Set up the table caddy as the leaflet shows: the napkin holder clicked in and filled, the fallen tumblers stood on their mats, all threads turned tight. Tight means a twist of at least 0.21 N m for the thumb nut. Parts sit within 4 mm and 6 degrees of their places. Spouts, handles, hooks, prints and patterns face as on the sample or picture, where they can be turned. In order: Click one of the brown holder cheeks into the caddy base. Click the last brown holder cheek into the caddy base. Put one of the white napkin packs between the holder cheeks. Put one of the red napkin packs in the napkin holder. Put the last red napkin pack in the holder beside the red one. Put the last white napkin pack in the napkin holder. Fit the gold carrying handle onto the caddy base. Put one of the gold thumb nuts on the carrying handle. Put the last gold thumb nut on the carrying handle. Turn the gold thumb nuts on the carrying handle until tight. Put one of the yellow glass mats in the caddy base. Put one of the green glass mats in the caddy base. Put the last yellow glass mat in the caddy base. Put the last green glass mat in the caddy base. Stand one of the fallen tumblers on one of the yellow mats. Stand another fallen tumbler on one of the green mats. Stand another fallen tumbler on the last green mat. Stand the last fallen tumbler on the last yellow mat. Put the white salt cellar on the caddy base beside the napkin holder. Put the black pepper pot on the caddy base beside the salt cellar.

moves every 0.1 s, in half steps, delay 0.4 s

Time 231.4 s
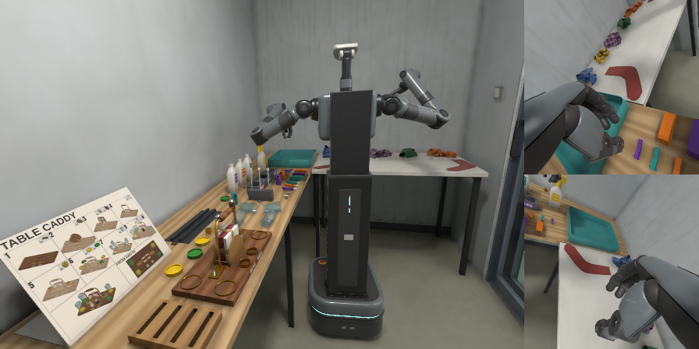C516 R717528700500600500443500582046t517515624i526578625m506578625r485578621e739541617 L545566730500600500418500442020t516472623i525435625m506434624r487460567e496552640

B543499486
B538499488
B533499490
B529500491
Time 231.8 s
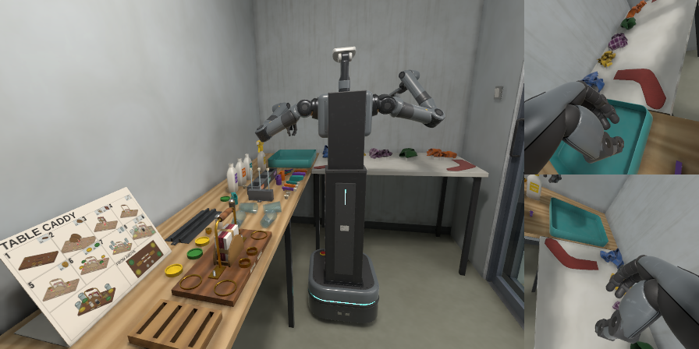C516 R727528717500600500448500585046t517515624i526578625m506578625r485578621e744541634 L557566757500600500415500447020t516472623i525435625m506434624r487460567e503552671

B523500493
B517500494
B512500494
B507500496
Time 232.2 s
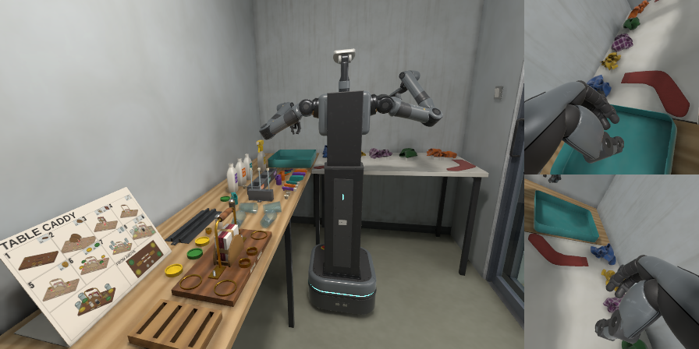C516 R735528729500600500451500587046t517515624i526578625m506578625r485578621e748541645 L566566776500600500413499451020t516472623i525435625m506434624r487460567e509552691

hold
hold
hold
R500500500
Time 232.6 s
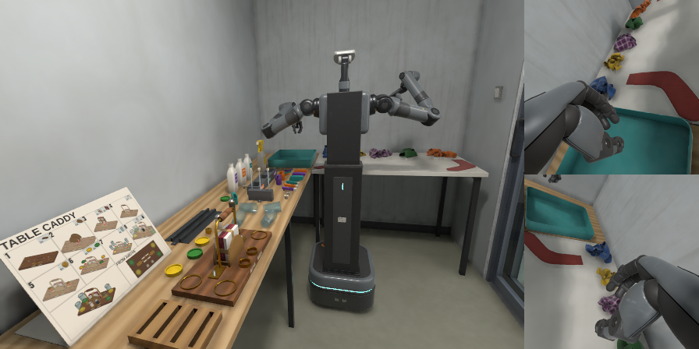C516 R738528735500600500452500588046t517515624i526578625m506578625r485578621e751541651 L571566785500600500412499452020t516472623i525435625m506434624r487460567e512552701

hold
hold
hold
hold
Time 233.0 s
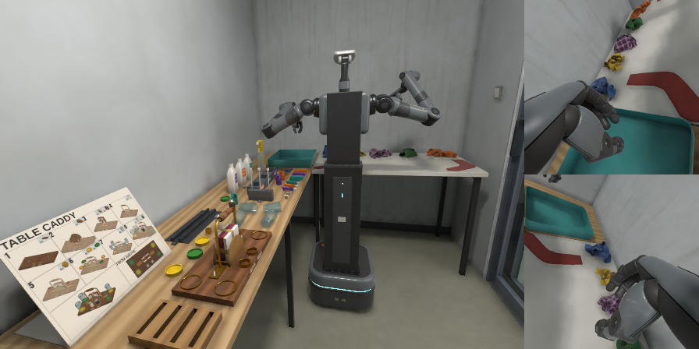C516 R738528735500600500453500588046t517515624i526578625m506578625r485578621e751541651 L571566785500600500412500452020t516472623i525435625m506434624r487460567e512552702

L475498503503494498500t501504501i500496500m500496501
L447496505505486497500t501510501i501491500m500491501
L419496505508478497500t500510500i501490500m500490500
L397494505509472496500
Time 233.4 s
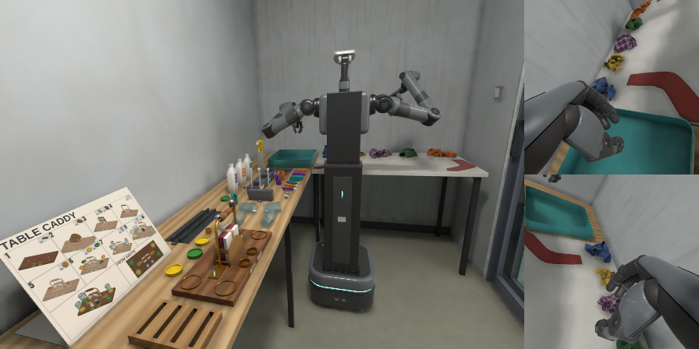C516 R739528735500600500453500588046t517515624i526578625m506578625r485578621e751541651 L571566785500600500412500452020t516472623i525435625m506434624r487460567e512552702

L389492504509468496500
L387490502508468497500
L388490499506466498500
L390492495504466499500
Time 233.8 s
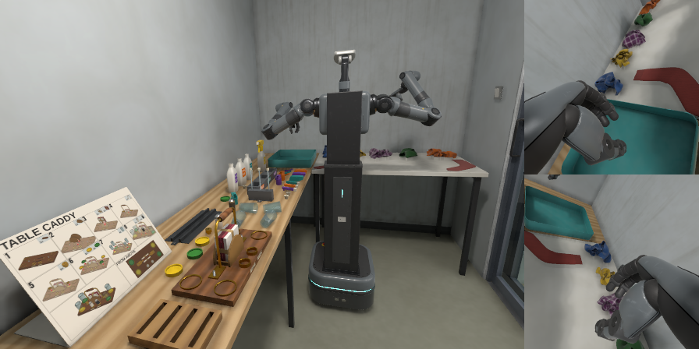C516 R739528735500600500453500588046t517515624i526578625m506578625r485578621e751541651 L561566786501600504417503444036t517479624i526427625m506426625r487460567e512554696

L391492492503468501500
L391494490501468502500
L391498485499468503500
L391504482498468504500
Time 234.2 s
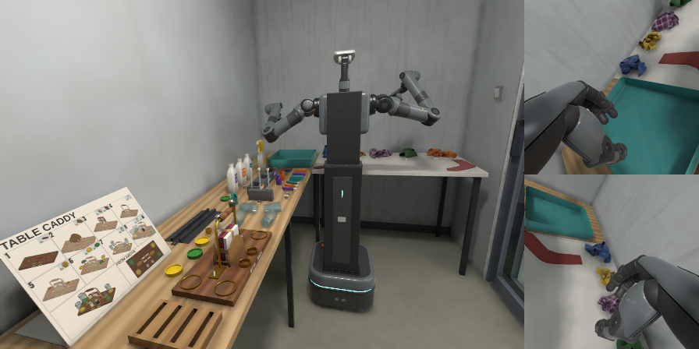C516 R739528735500600500453500588046t517515624i526578625m506578625r485578621e751541651 L540564787503599510430509429041t517482623i526424625m506424624r487460567e513557686

L394512476496468505500
L396520472495470506500
L401532469495472506500
L406542465495474506500
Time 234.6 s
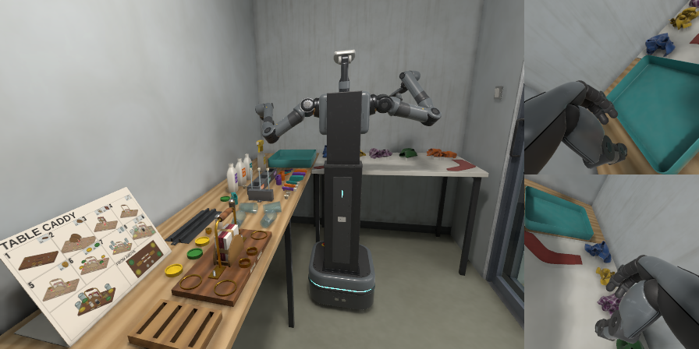C516 R739528735500600500453500588046t517515624i526578625m506578625r485578621e751541651 L514562785500599512452511413041t517482623i526424625m506424624r487460567e514557681

L414556462495478506500
L421564462494480509500
L428572459494482509500
L434578460495484506500
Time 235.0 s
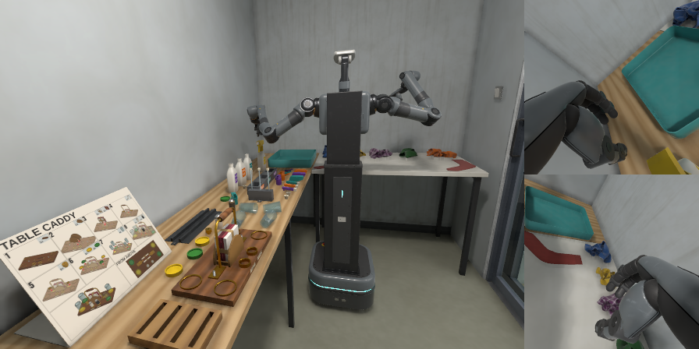C516 R739528735500600500453500588046t517515624i526578625m506578625r485578621e751541651 L491566780495600509473507404041t517482623i526424625m506424624r487460567e514557677

L439584464496486505500
L443588466496488505500
L447590466496490505500
L453590467496490505500
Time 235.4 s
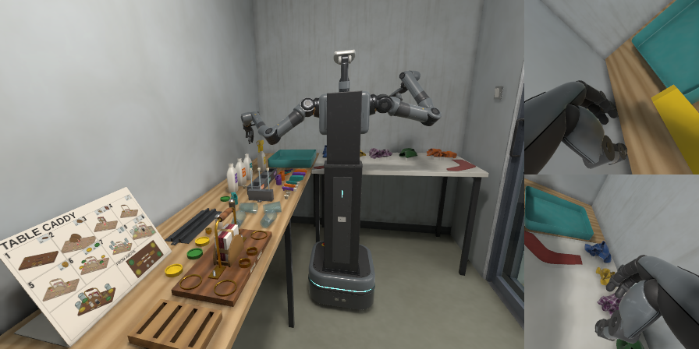C516 R739528735500600500453500588046t517515624i526578625m506578625r485578621e751541651 L473580772489599503488502401041t517482623i526424625m506424624r487460567e515558673

L459584472497492507500
L465576478499494506500
L472562480498494504500
L480548485
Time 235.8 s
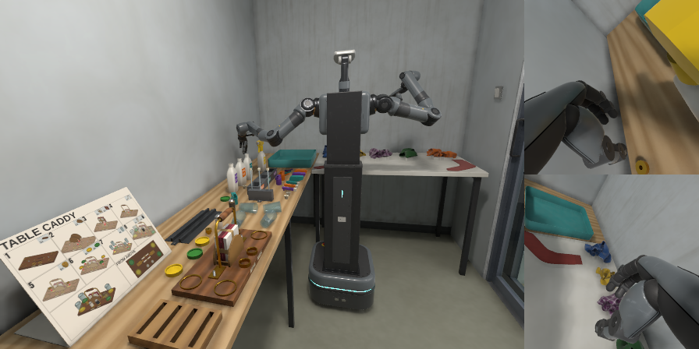C516 R739528735500600500453500588046t517515624i526578625m506578625r485578621e751541651 L460599764486599499497499400041t517482623i526424625m506424624r487460567e518561671

L490524492
hold
hold
hold
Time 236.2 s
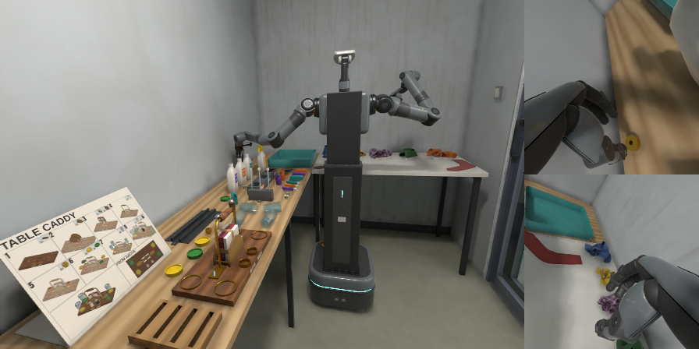C516 R739528735500600500453500588046t517515624i526578625m506578625r485578621e751541651 L452615759483599496502497400041t517482623i526424625m506424624r487460567e520564673

L500500500
L496508501
L491520501
L490530500
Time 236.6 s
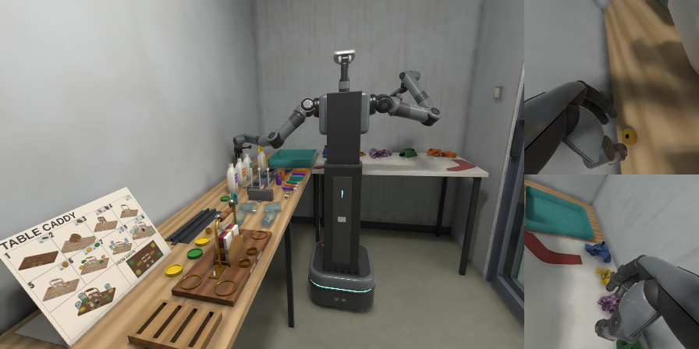C516 R739528735500600500453500588046t517515624i526578625m506578625r485578621e751541651 L451618758483598496503497400041t517482623i526424625m506424624r487460567e520565673

L493532500500498500500
L498532501
L500530500
L502530499
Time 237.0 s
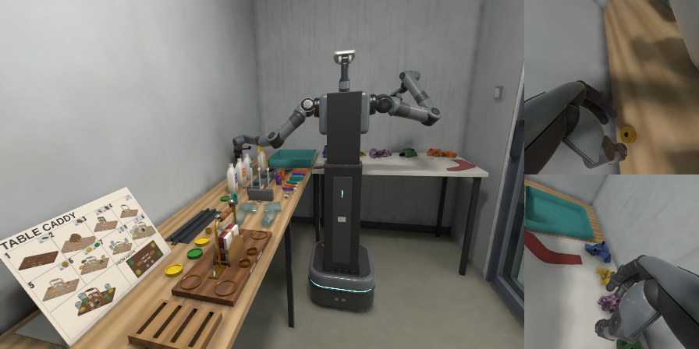C516 R739528735500600500453500588046t517515624i526578625m506578625r485578621e751541651 L450620758483598496503496400041t517482623i526424625m506424624r487460567e520565674

L502528499
L500522500
hold
L500500500
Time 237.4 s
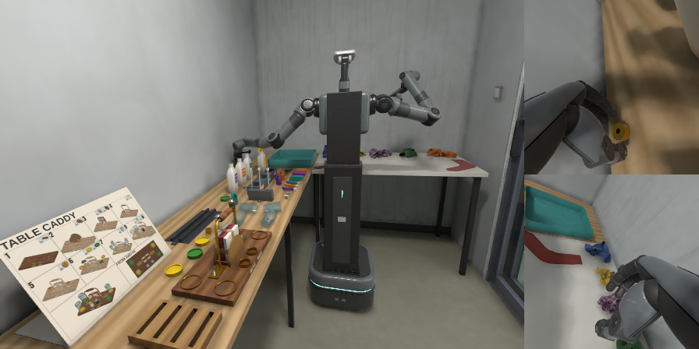C516 R739528735500600500453500588046t517515624i526578625m506578625r485578621e751541651 L449628758483598496504497400041t517482623i526424625m506424624r487460567e521566677

hold
Lt500495500i500505500m500505500
hold
Lt500495500i499505500m500505500
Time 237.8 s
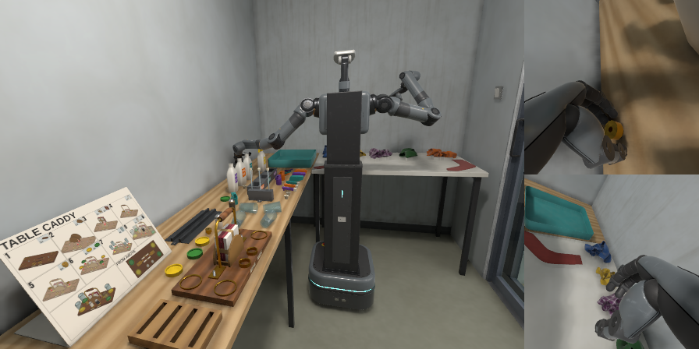C516 R739528735500600500453500588046t517515624i526578625m506578625r485578621e751541651 L449631758483598496504496400041t517482623i526424625m506424624r487460567e521567679

Lt500496500i499505500m500505500
Li499506500m500505500
Lt500497500i499506500m500505500
Lt500497500i499506500m500505500
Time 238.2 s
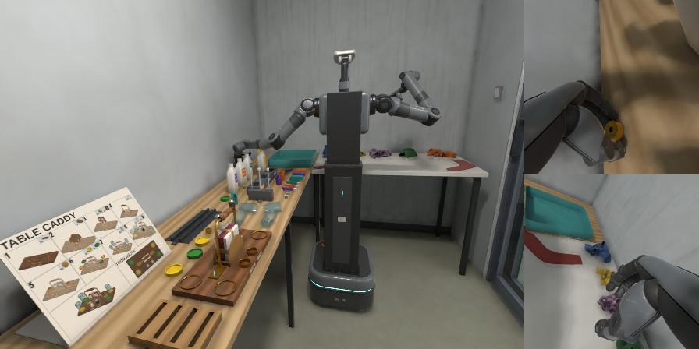C516 R739528735500600500453500588046t517515624i526578625m506578625r485578621e751541651 L449631758483598496504497400033t517478623i526428625m506428624r487460567e521567678

Lt500497500i499506499m500505500
Lt500501500i500501499m500505500
Lt500497499i500502499m500500499
Lt501492498i500503499m500501499r500500498
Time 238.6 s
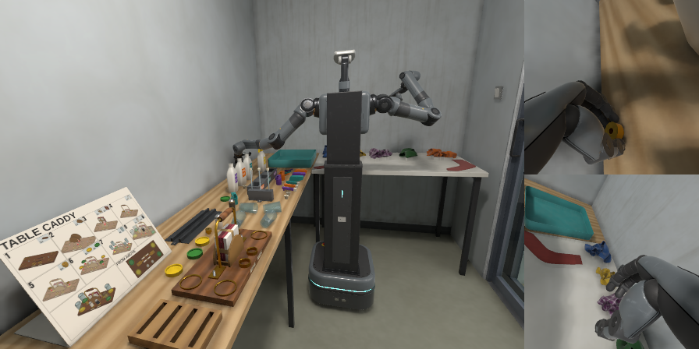C516 R739528735500600500453500588046t517515624i526578625m506578625r485578621e751541651 L449631758483598496504497400023t517475623i525435625m506434624r487460567e521567678

Lr500500497
hold
Lt501494499m500503499r500500497
Li500504499r500500497
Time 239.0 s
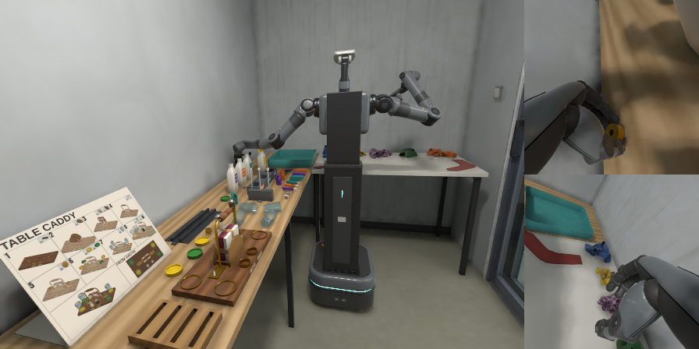C516 R739528735500600500453500588046t517515624i526578625m506578625r485578621e751541651 L449631758483598496504497400022t517475623i525437624m506436624r487460567e521567678

Lr500500497
hold
L500490500r500499497
L500470500
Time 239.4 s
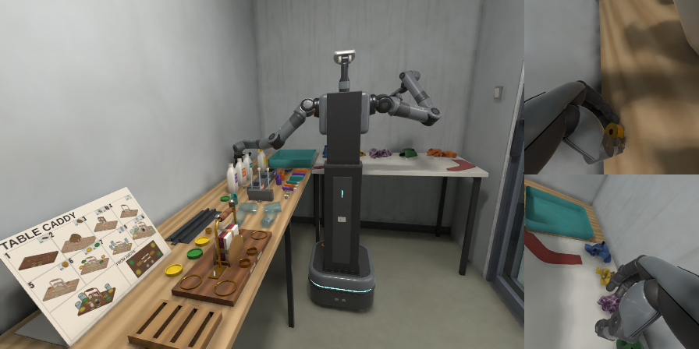C516 R739528735500600500453500588046t517515624i526578625m506578625r485578621e751541651 L449631758483598496504497400020t517473623i525437624m506436624r487460563e521567678

L500446500
L503426498t501493499r500499498
L508412497m500503499
L511404498r500499499
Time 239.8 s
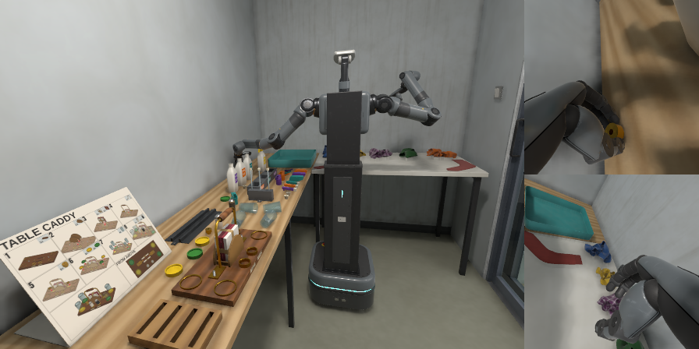C516 R739528735500600500453500588046t517515624i526578625m506578625r485578621e751541651 L449630758483598496504496400020t517473623i525437624m506436624r487459559e521567678

L512400497500500500500
L512400497
L522412511501500502500
L540432538502500506500
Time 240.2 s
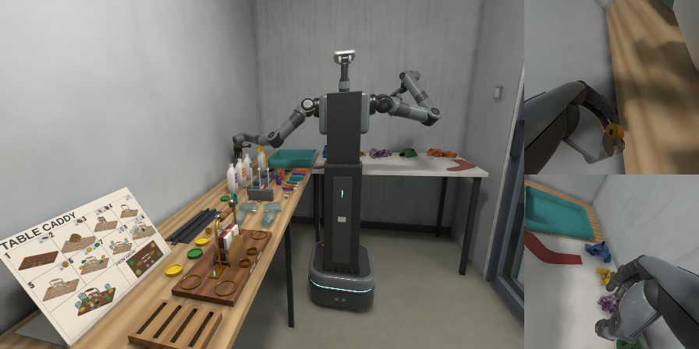C516 R739528735500600500453500588046t517515624i526578625m506578625r485578621e751541651 L450614758483598496504497400020t517473623i525437624m506436624r487458557e520564673

L554444558504500509500
L562446566505500511500
L568442565506502508500
L571434561505502504500
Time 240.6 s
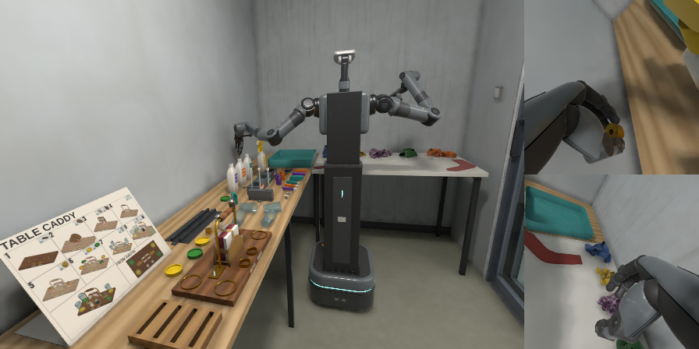C516 R739528735500600500453500588046t517515624i526578625m506578625r485578621e751541651 L453596758482598496503497400020t517473623i525437624m506436624r486458557e517559668

L571430553
L572428548502502499500
L575432546502502496500
L579436541501502494500
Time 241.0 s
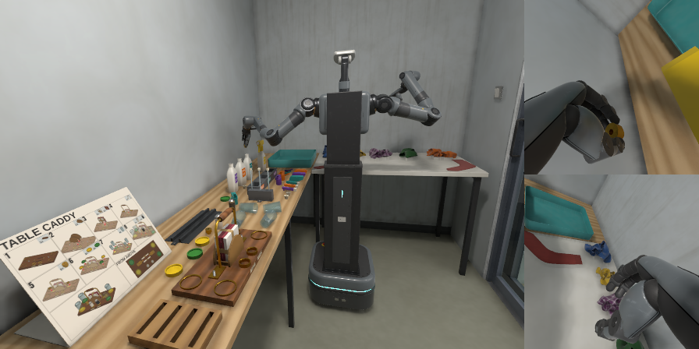C516 R739528735500600500453500588046t517515624i526578625m506578625r485578621e751541651 L468582772475597500503501400020t517473623i525437624m506436624r486458557e517560670

L582440538500502493500
L584444537499500491500
L588450539496500491500
L591452542496500491500
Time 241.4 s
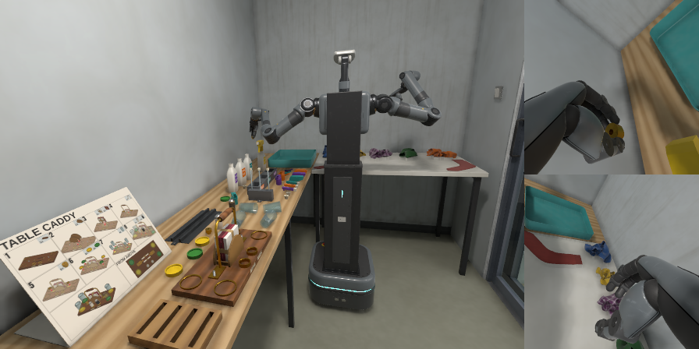C516 R739528735500600500453500588046t517515624i526578625m506578625r485578621e751541651 L484567782476597502502502400020t517473623i525437624m506436624r486458557e514558677

L591450542495500493500e485464559
L589446541495500496500e484454562
L576448537496498501500
L555456528
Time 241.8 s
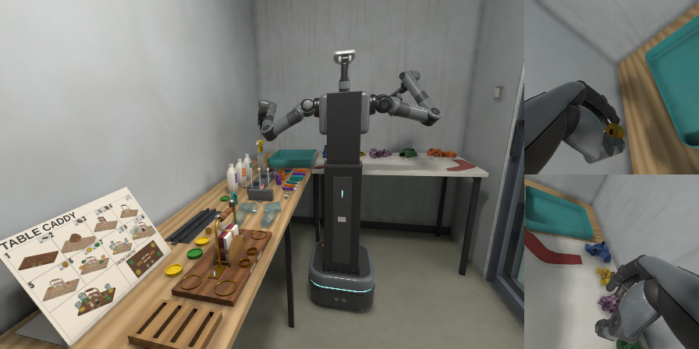C516 R739528735500600500453500588046t517515624i526578625m506578625r485578621e751541651 L503555790482598500502500400020t517473623i525437624m506436624r486458557e512554687

L533470516498498501500
L512486507
hold
hold
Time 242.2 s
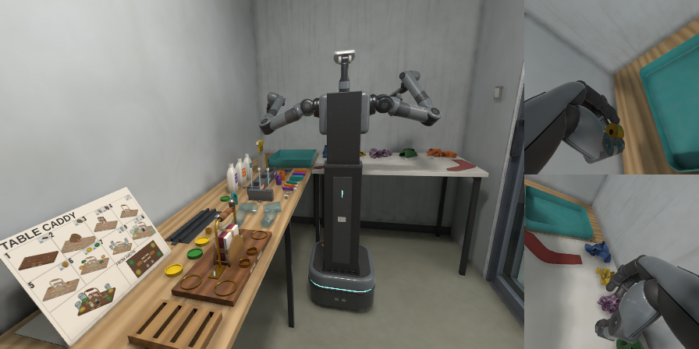C516 R739528735500600500453500588046t517515624i526578625m506578625r485578621e751541651 L521545798483598497503497400020t517473623i525437624m506436624r486458557e509545700

hold
B499500500
B496500501
B493500502
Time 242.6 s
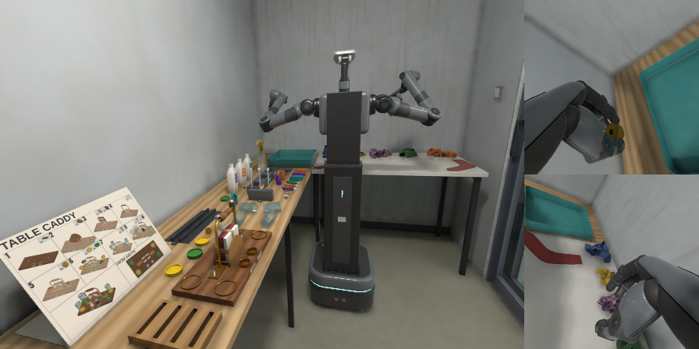C516 R739528735500600500453500588046t517515624i526578625m506578625r485578621e751541651 L523542799482598496504496400020t517473623i525437624m506436624r486458557e508541704

B488500504
B484500506
B480500507
B476500508
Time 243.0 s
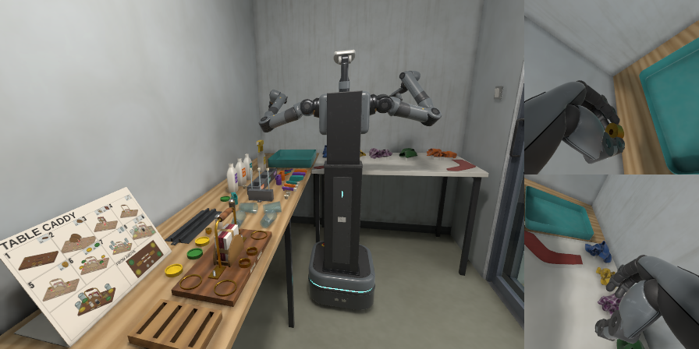C516 R738528735500600500453500588046t517515624i526578625m506578625r485578621e751541650 L523542799482598496504496400020t517473623i525437624m506436624r486458557e508542703

B472500509
B469500510
B465500511
L501498497 B461499512
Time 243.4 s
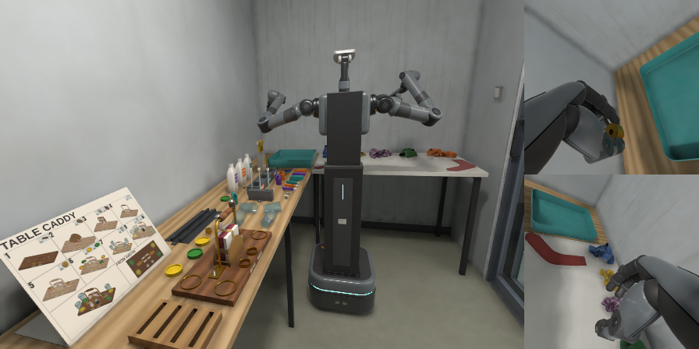C516 R735528729500600500451500587046t517515624i526578625m506578625r485578621e749541646 L518542790483598495506496400020t517473623i525437624m506436624r486458557e506542696

B457499514
B454499514
B451499513
B448499515
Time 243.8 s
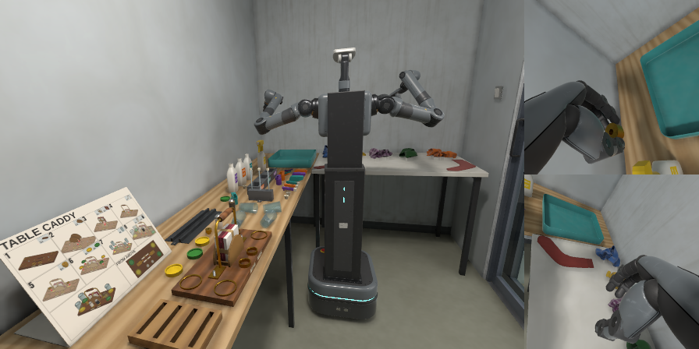C516 R729528719500600500449500586046t517515624i526578625m506578625r485578621e745541636 L511542773483598495508496400020t517473623i525437624m506436624r486458557e501542680

B445499516
B443499517
B440499518
B437499519
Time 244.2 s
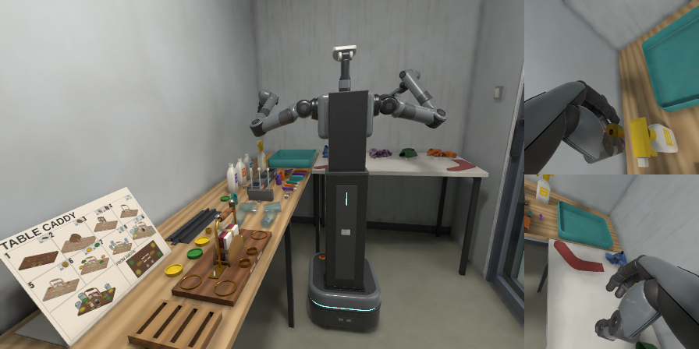C516 R720528704500600500445500583046t517515624i526578625m506578625r485578621e741541623 L500542749483598494513496401020t517473623i525437624m506436624r486458557e495542656

Lt500492498i500503500m500504498 B434499520
L499498496 B433499521
B431498521
R500500500 B429498522
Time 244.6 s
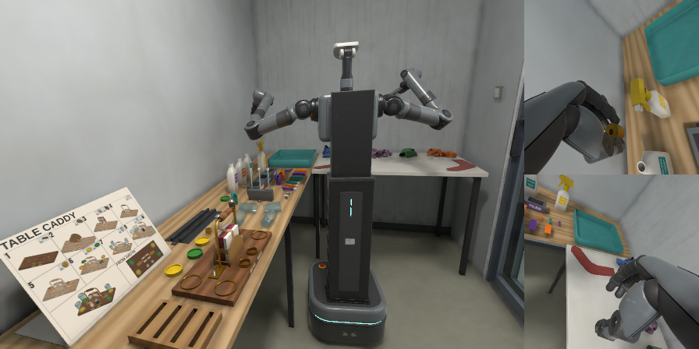C516 R711528685500600500441500580046t517515624i526578625m506578625r485578621e736541606 L489542718483598493518496402020t517473623i525437624m506436624r486458557e489542625

B427498521
B426499521
B425499521
B425498523
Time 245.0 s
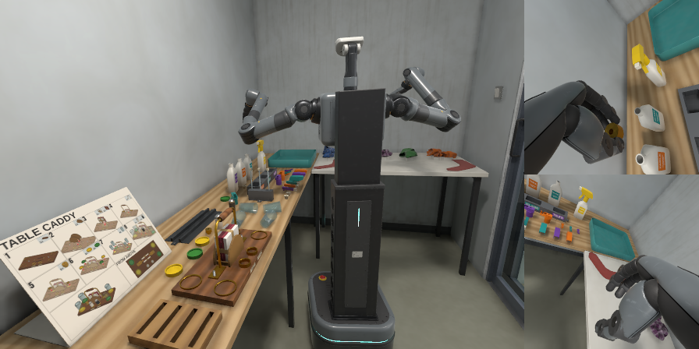C516 R701528663500600500436500576046t517515624i526578625m506578625r485578621e732541585 L477542680484598492524496403020t516473623i525437625m506436624r486458557e483542589

B424498525
B423498524
B422498522
B423498522
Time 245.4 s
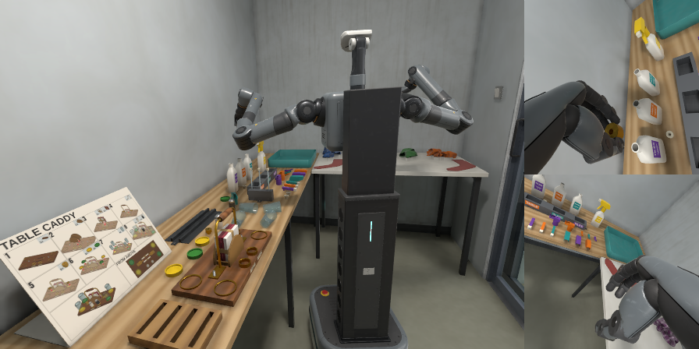C516 R693528636500600500431500572046t517515624i526578625m506578625r485578621e728541561 L468542640484598491530496405020t516473623i525437625m506436624r486458557e480542550

B423498522
L501498502 B423498522
B424498523
B425498522
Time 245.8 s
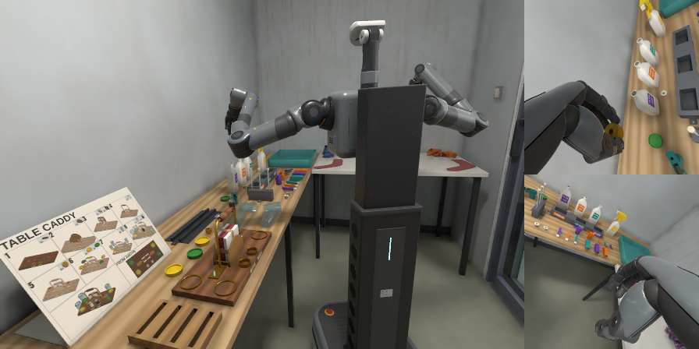C516 R685528610500600500426500567046t517515624i526578625m506578625r485578621e726541537 L461542597485598490538496407020t516473623i525437625m506436624r486458557e479542507

Lt502493499i500504499 B426498521
B427498521
B429498521
B431499520
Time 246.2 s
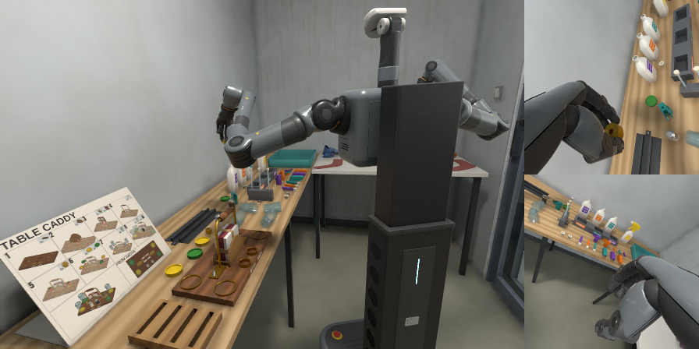C516 R680528582500600500421500561046t517515624i526578625m506578625r485578621e726541513 L457542554486598489544496410020t516473623i525437625m506436624r486458557e482542466

B433499519
B434499520
B436498521
B439499519
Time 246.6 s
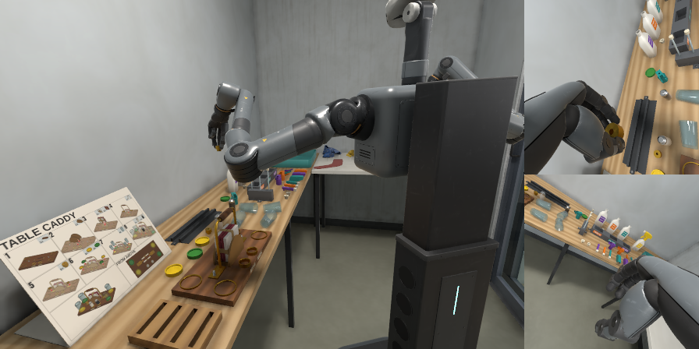C516 R677528556500600500417500556046t517515624i526578625m506578625r485578621e727541490 L456542513486598488550497413020t517473624i525437625m506436624r486458557e487542426

R502500499 L501500502 B442499516
B445499515
B447499517
B450499515
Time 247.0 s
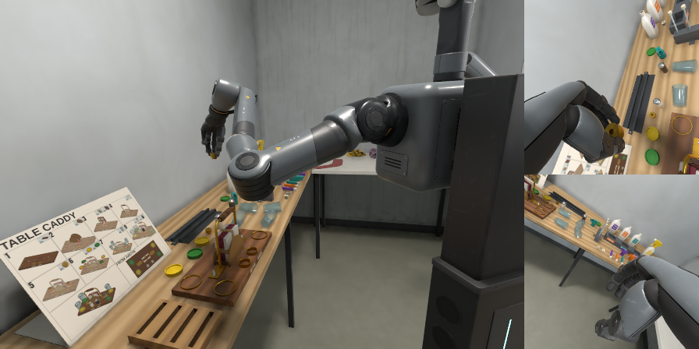C516 R676528535500600500414500552046t517515624i526578625m506578625r485578621e729541469 L458542480487598488554496416020t517473624i525437625m506436624r486458557e494542391

B454499513
B457499512
B460499512
B464499510
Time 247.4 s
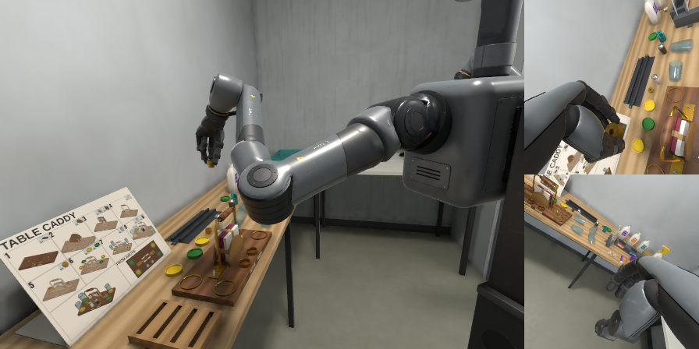C516 R676528512500600500412500547046t517515624i526578625m506578625r485578621e733541451 L461542446488598487559496419020t517473624i525437625m506436624r486458557e501542361

B468499508
B472500506
B475500505
B479500505
